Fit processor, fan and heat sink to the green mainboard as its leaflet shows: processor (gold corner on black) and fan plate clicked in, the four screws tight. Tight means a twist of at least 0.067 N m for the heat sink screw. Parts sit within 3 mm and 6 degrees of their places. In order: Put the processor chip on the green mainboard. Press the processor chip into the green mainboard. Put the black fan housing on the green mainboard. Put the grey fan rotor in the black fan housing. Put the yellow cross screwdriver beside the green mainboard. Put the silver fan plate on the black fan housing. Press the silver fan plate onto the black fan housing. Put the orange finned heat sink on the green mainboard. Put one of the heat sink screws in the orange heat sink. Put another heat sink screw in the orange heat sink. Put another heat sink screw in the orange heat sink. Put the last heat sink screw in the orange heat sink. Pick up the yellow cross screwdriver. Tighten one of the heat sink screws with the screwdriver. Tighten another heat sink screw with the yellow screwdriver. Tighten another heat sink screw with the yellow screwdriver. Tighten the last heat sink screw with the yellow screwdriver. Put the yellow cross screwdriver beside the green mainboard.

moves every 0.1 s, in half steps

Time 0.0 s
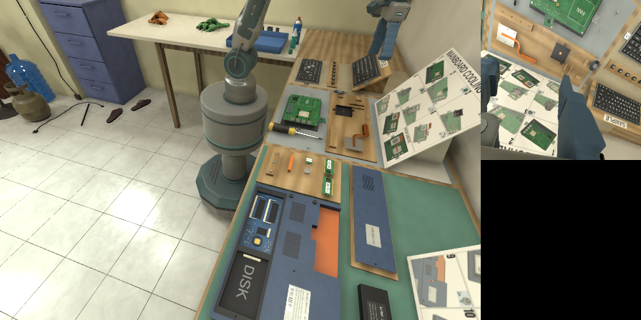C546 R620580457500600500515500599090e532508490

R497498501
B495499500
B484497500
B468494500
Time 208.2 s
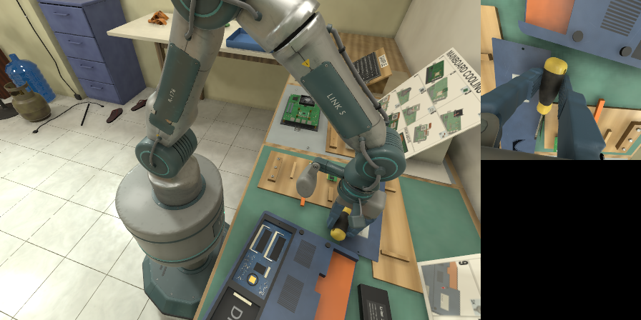C546 R564638322500600500414500551030e493516348

R498496499501492498500
R498498499501492498500
R498498499500492500500
R500496500500494500500
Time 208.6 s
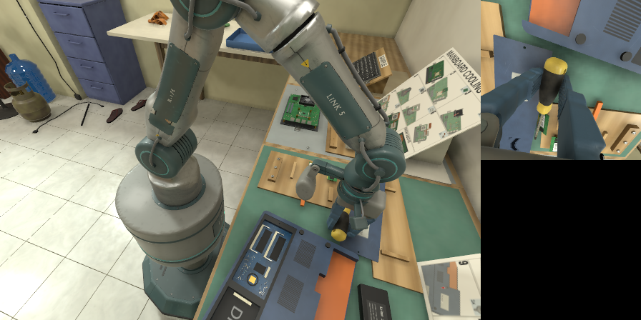C546 R564638322500600500411500546030e493516348

R500496500500496500500
hold
hold
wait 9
R498474503
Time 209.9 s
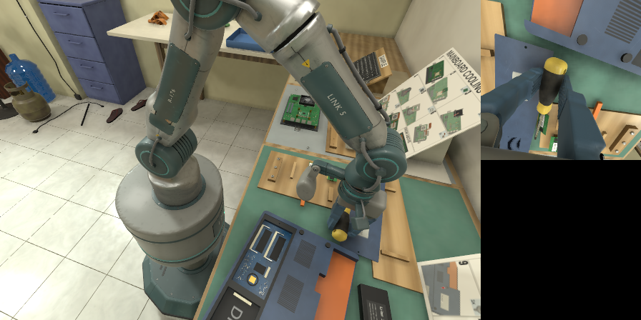C546 R564638322500600500411500545030e493516348

R498452508500502500500
R493446531498512499500
R487464560500524500500
R481482589500534500500
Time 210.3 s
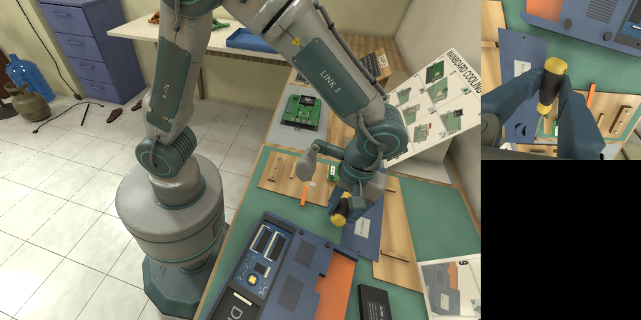C546 R563630330500600500416500555030e487513352

R479494604500540500500
R477500612500542500500
R477500612502542501500
R477500612503542502500
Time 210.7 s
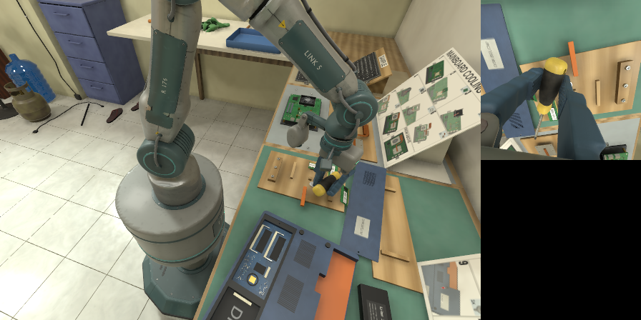C546 R558630351499600498436501576030e482511359

R478500613503544502500
R478500613502544501500
R477500612502544501500
R477500612502544501500
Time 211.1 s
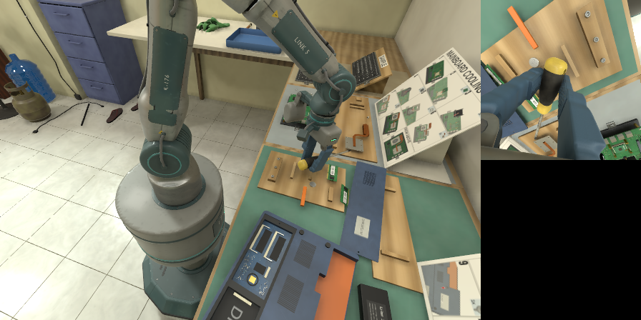C546 R554630374498600498462501592030e479510365

R476500614503544502500
R476500614503544502500
R477500612504544500500
R477500612503542499500
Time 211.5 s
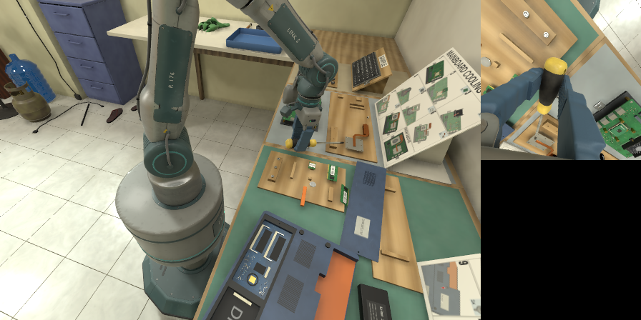C546 R550631396497600499491501600030e479510370

R478500613503542502500
R478500613503544502500
R479502609503542502500
R480502595503538499500
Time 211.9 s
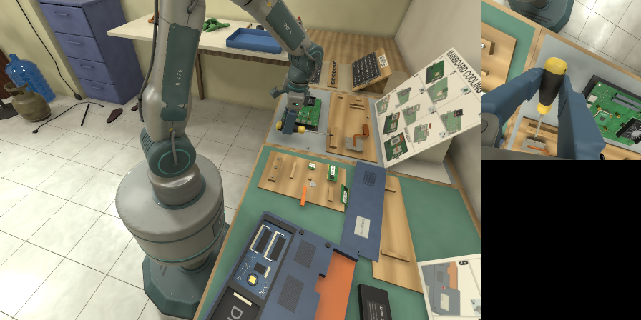C546 R545631418496600500520501598030e481512378

R483508578503532502500
R489514552504520500500
R494522525502510501500
R498514508
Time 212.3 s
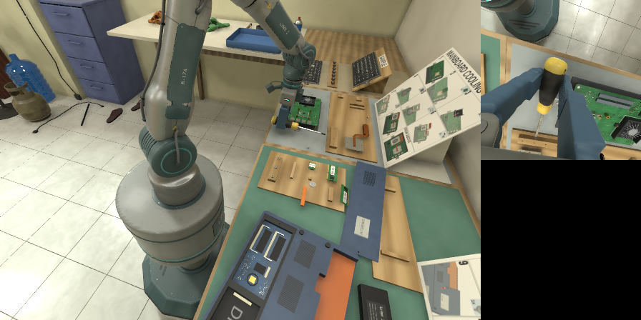C546 R544635427495600501533500594030e484514383

hold
R498498499501500498500
hold
hold
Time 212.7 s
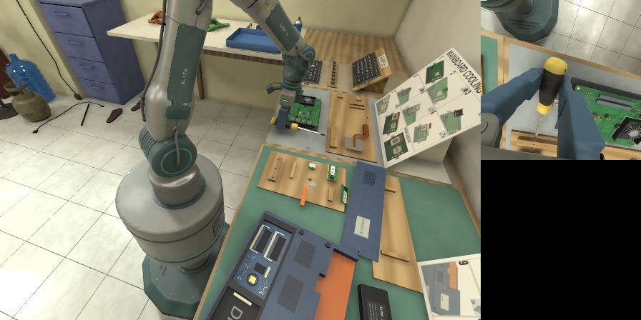C546 R544635427495600502533500594030e484514383

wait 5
R498496496
hold
hold
hold
R493504496
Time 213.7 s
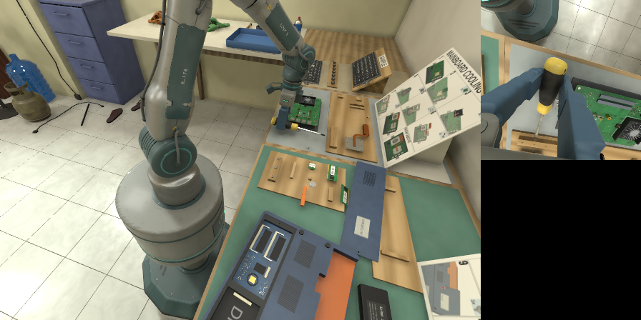C546 R544635427495600502533500594030e484514383

R488508493500498500500
R486510492
R489508495498498499500
R492508498
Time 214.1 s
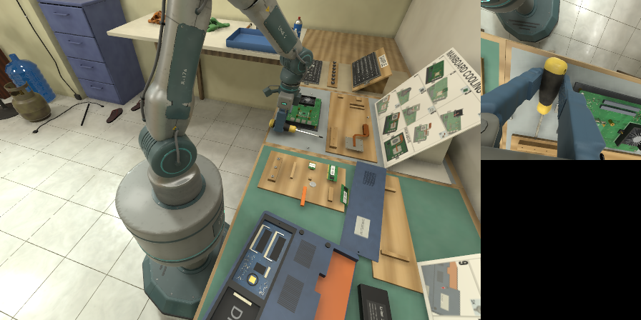C546 R542637426495600502532500595030e484514383

R497508498
hold
hold
hold
R497496498500500500516
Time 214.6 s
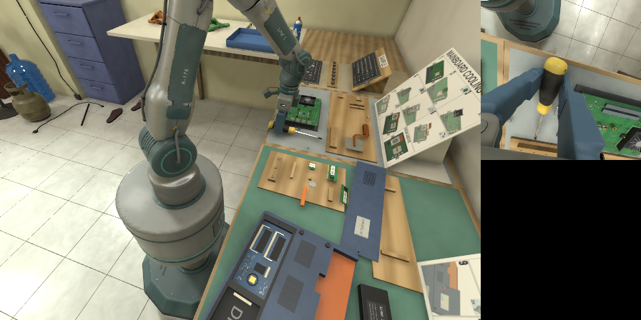C546 R542639426495600501532501595030e484514383

hold
R498498499
hold
hold
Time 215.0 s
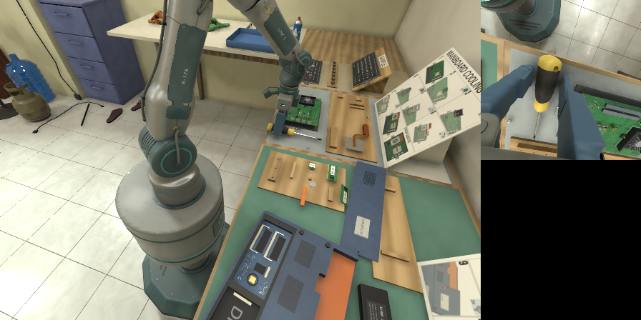C546 R541639426495600501532501595046e484514383

hold
R499488502
R500476504
R500456504
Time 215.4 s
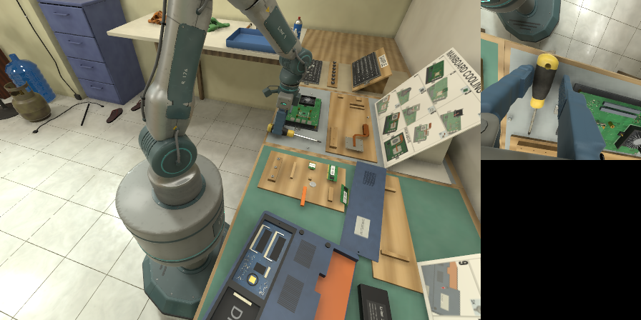C546 R542637426495600501532501595046e484514383

R499444502
R498444499
R498456499
R498476499
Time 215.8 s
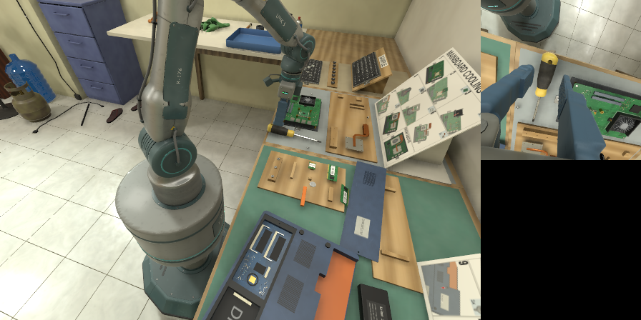C546 R542627427495600501532501595046e479512380

hold
R497498498
hold
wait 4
R509498477502500501536
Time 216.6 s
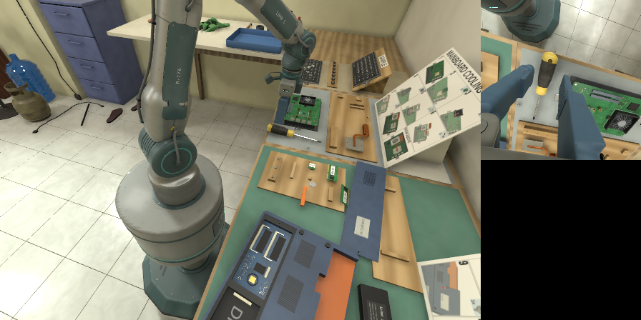C546 R542626427495600501532501595046e479512380

R522500455505500503500
R537502427507500504500
R546504413507500504500
R550504402507500504500
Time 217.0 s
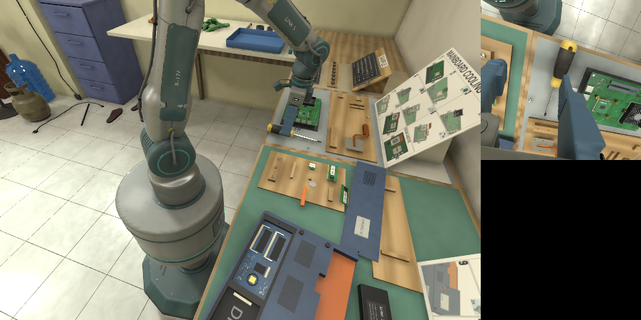C546 R548627415492600505532498595082e481512376

R551504400509500505500
R551504400509500505500
R551504400507500504500
R551504400507500504500
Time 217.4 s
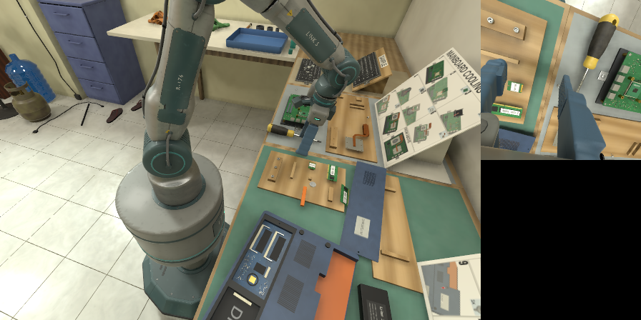C546 R559628395488599512532493594082e488513370

R551502400507500504500
R551504400507498504500
R552504403507498504500
R552504403507500504500
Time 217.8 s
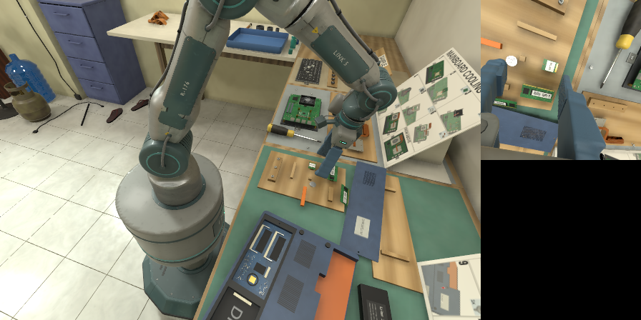C546 R569629375485597518531488594082e498517363

R548504405504500505500
R543506414504500505500
R535510430505498503500
R524514453
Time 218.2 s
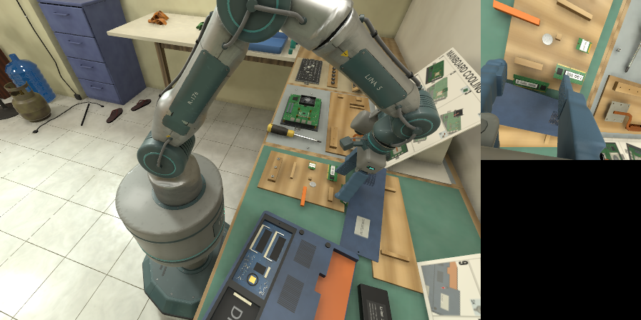C546 R579631358482596522532484594082e508523355

R513518475500500500500
R503512490
hold
hold
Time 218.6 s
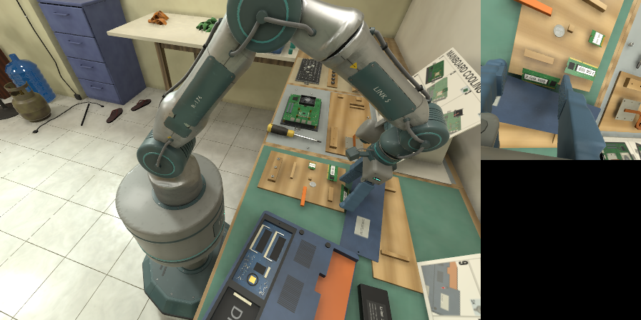C546 R580634355481596523532484593082e511525353

hold
hold
R499498502
hold
R498498503
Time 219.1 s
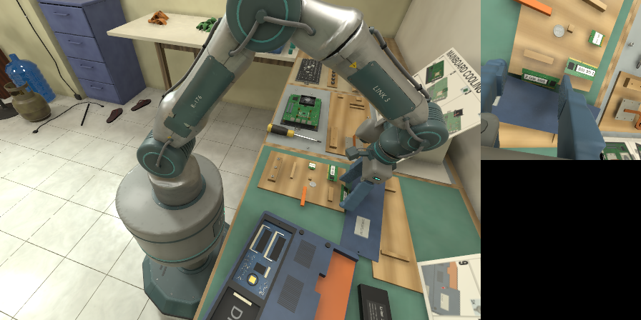C546 R580634355482596522532484594082e511525353

R499498502
hold
hold
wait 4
R500502500497502493490
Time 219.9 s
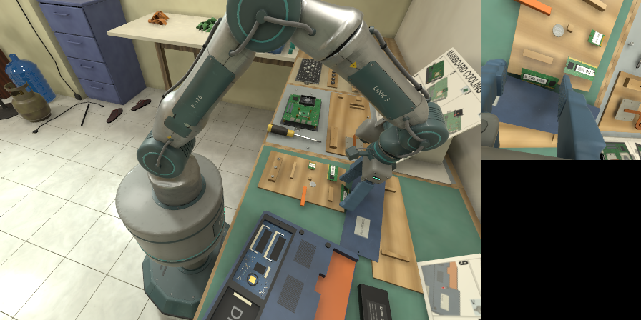C546 R581634355482596522532484594082e511525353

R503506499493506489500
R504508500489508484500
R504510500489508484500
R503512499491506488500
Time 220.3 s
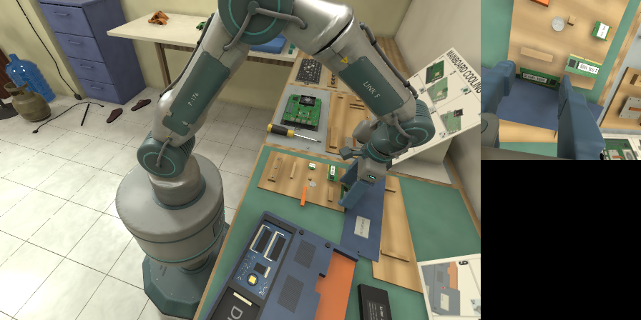C546 R582636355491598517535487593072e507522355

R500512500495504492500
R498510499
R497508498
hold
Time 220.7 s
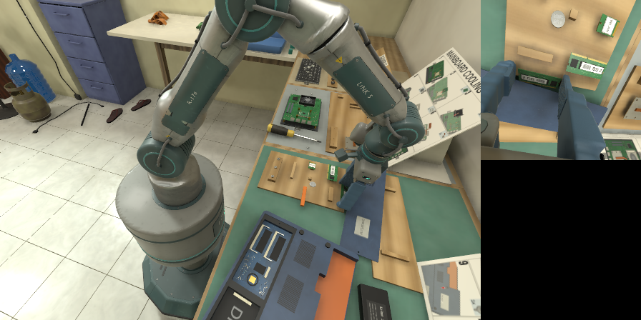C546 R582638355495599515536488593072e507522355

hold
hold
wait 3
R497498501501500498490
hold
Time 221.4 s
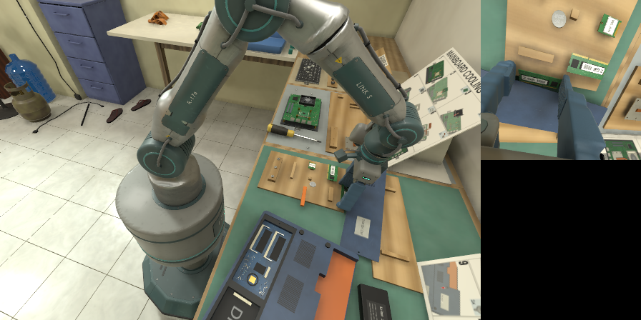C546 R582638355495599515536488593072e506522355

hold
hold
hold
R499502502502500501494
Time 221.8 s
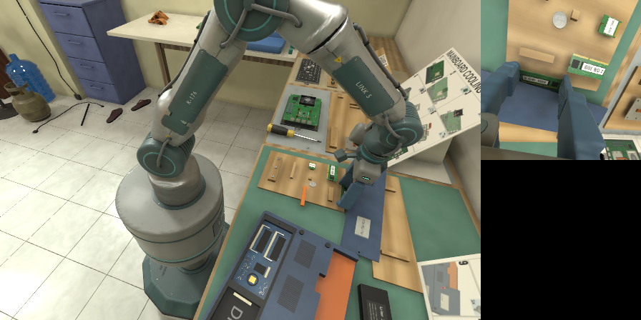C546 R582638355495599514536489593066e506522355

hold
hold
R496496502
R492492502
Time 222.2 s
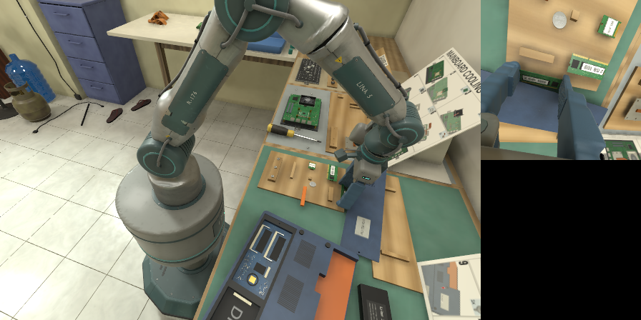C546 R581638355495599515536488593066e506522355

R488484500
R486478496
R484474495
R485476493
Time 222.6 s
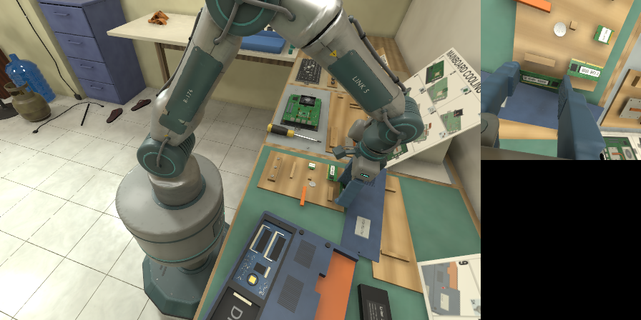C546 R579634354495599515536488593066e503520355

R489484495
hold
hold
hold
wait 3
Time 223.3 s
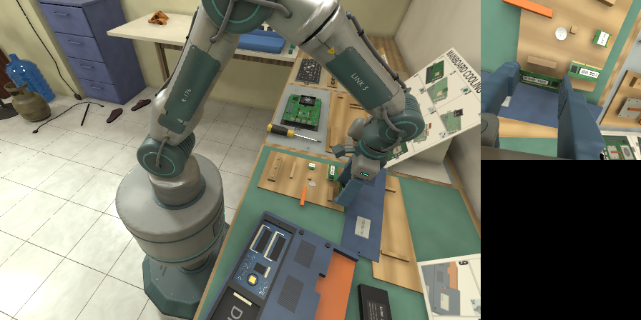C546 R578633354495599515536488593066e502519355

R493498500496500488500
R488498500490500478500
R483498501489500472500
R485498502489500472500
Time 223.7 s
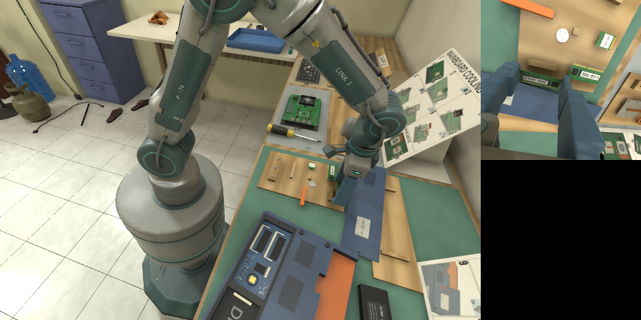C546 R576633354506599510534488593066e494516357

R486500503489498472500
R485498502488498469500
R485498502490498470500
R485498502490500470500
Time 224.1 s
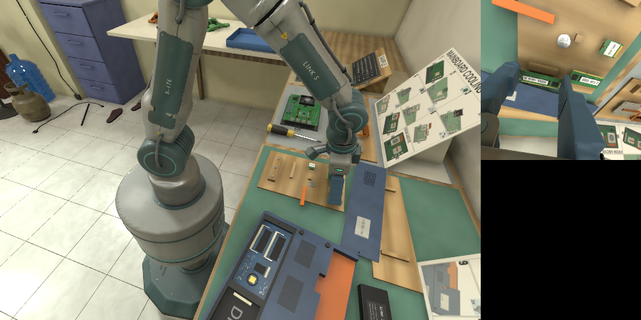C546 R574634354526597503531489594066e484511359

R486498501489500472500
R486498501491498473500
R487504502493498481500
R492510502496500488500
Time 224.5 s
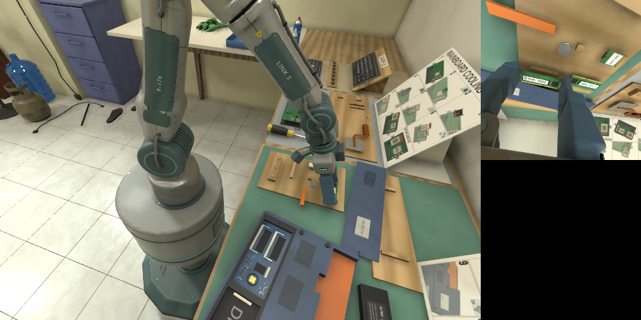C546 R571634354542591497528490595066e476509361

R497508501
hold
hold
hold
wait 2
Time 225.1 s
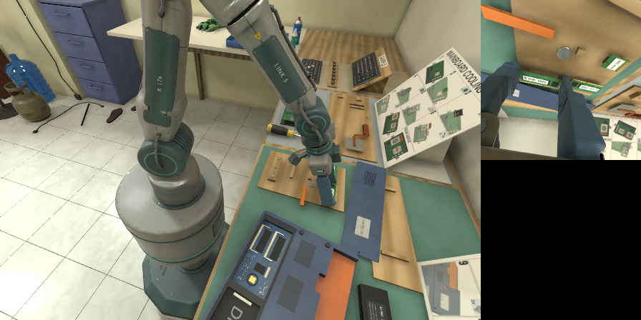C546 R571636354544590496528490595066e477510361

hold
R497500501502500504500
R497502501504500509500
R498504499503500511500
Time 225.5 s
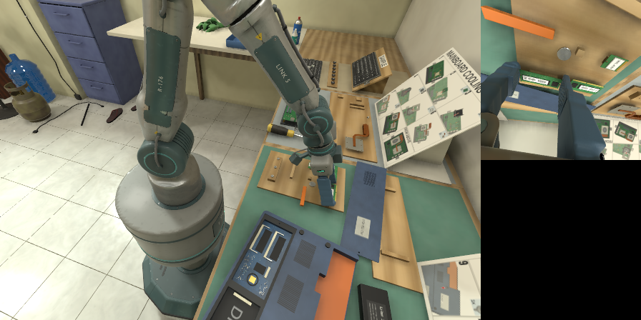C546 R571636354541591498529490595066e477510361

R499504502503500511500
R499504502503498507500
R497504501502498504500
hold
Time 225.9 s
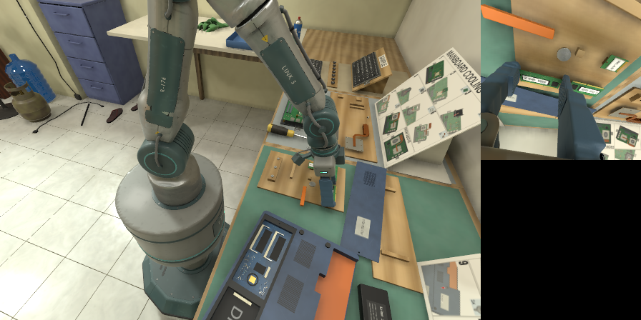C546 R571637355537593499528490595066e480510360

hold
R497502501500502500510
R497502501500502500506
R498500499
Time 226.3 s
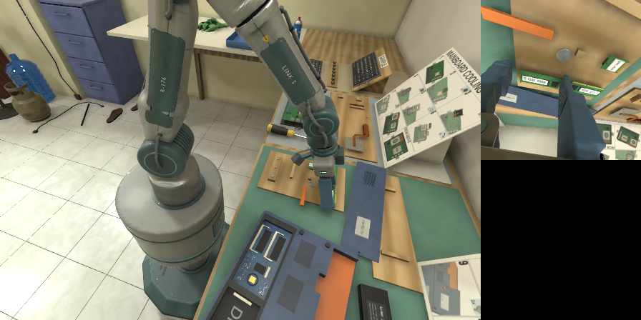C546 R571637355537593499529490595076e480510360

hold
hold
hold
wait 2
R499486502
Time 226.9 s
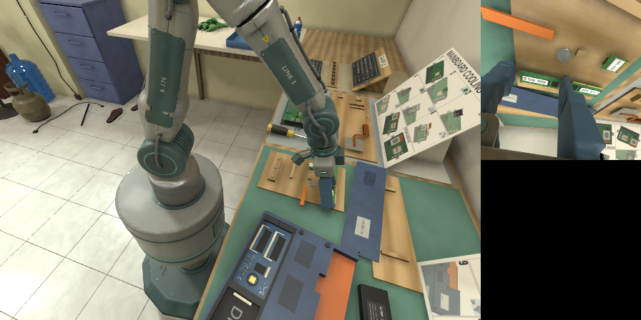C546 R571637354537593499529490595072e480510360

R498474503
R501462503
R499462502
R500474500
